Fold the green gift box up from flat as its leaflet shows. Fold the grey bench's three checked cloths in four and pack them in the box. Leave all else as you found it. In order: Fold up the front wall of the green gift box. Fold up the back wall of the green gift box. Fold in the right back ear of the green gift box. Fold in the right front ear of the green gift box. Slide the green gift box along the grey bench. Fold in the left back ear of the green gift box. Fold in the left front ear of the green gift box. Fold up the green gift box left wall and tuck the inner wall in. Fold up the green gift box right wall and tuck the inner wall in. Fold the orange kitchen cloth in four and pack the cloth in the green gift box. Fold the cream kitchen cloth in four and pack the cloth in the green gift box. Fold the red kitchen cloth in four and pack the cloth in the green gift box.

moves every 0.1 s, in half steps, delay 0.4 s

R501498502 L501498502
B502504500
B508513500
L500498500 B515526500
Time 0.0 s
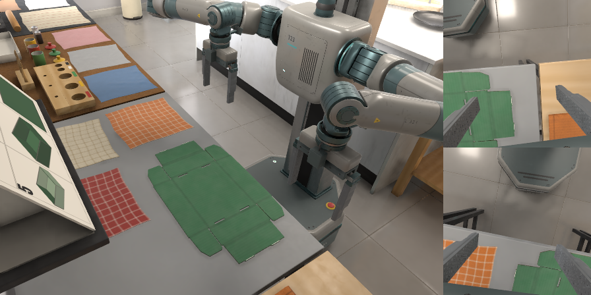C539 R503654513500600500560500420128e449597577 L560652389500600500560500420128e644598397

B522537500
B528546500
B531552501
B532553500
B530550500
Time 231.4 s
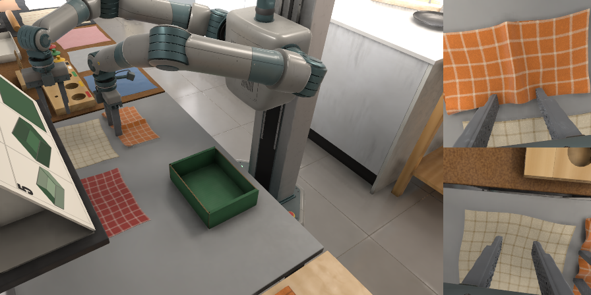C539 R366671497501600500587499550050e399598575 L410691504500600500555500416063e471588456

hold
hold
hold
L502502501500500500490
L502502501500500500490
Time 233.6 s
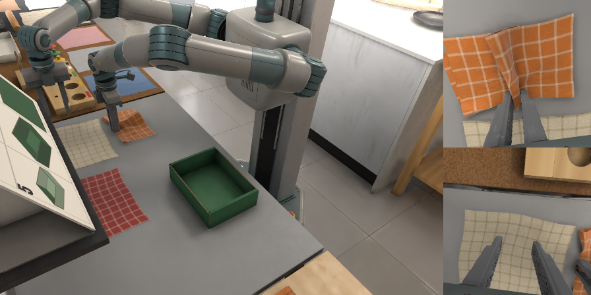C539 R366671497501600500587499550050e399597575 L409691504500600500555500416013e471588456

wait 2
L504498501
L504494501
L502490501
L502488501500500500523
L502488501
L504490501500500500536
L504492501
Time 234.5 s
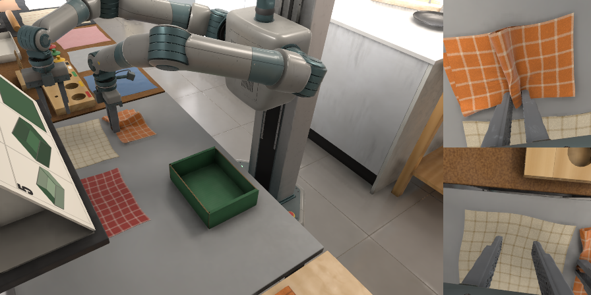C539 R366671497501600500587499550050e399598575 L410691504500600500555500416016e471588456

L508492502
L518492509
L529494516
L541496524
L546500527
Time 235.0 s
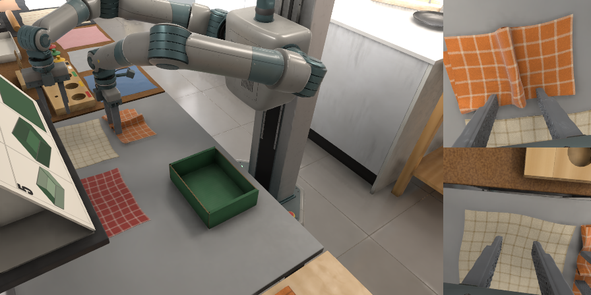C539 R366671497501600500587499550050e399597575 L410689504500600500555500416064e472587456

L545504527e505484505
L539506523
L527508516
L518508509
hold
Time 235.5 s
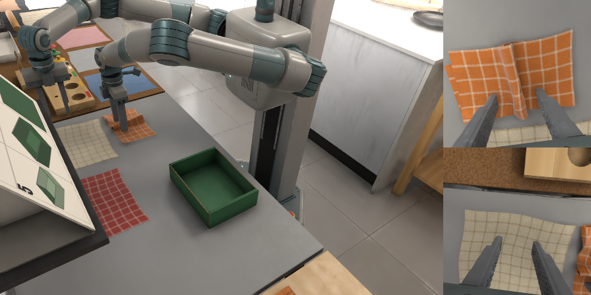C539 R366671497501600500587499550050e399597575 L415688507500600500555500416064e473584456

hold
hold
hold
L502498501499500502484
hold
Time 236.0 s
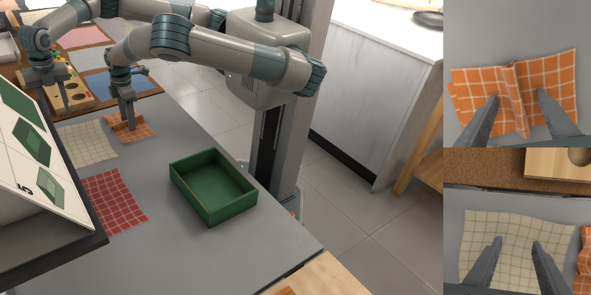C539 R366671497501600500587499550050e399597575 L421690511500600500555500416064e473582457

hold
hold
L502498499500500500486
hold
L502498499500500500488
hold
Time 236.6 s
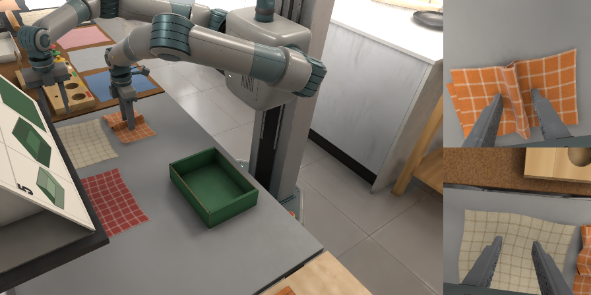C539 R366671497501600500587499550050e399597575 L420690511500600500555500416048e473582457

L502498501500500500490
hold
L504498501500500500497
hold
L502500499500500500495
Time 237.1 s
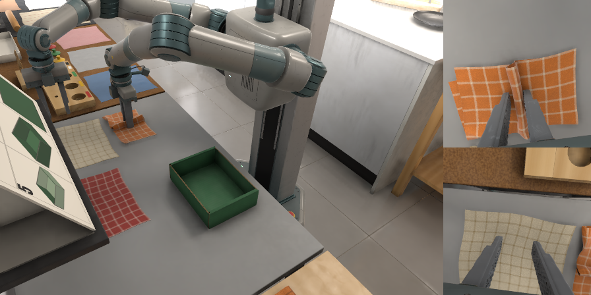C539 R366671497501600500587499550050e399597575 L420690511500600500555500416022e473582457

L502500499500500500495
hold
hold
hold
L502502499500500500490
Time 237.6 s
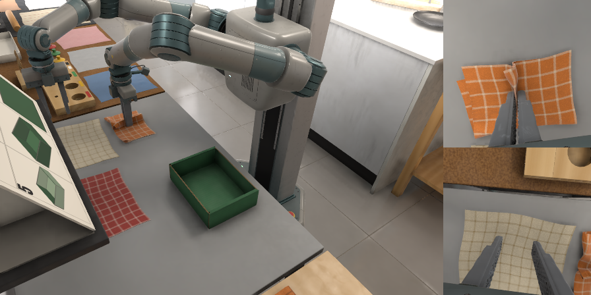C539 R366671497501600500587499550050e399597575 L420689511500600500555500416003e473582457

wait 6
L504492499
L504480499
L502464499
L502450499
L502440499
L502436501e515472498
L504434499e515470500
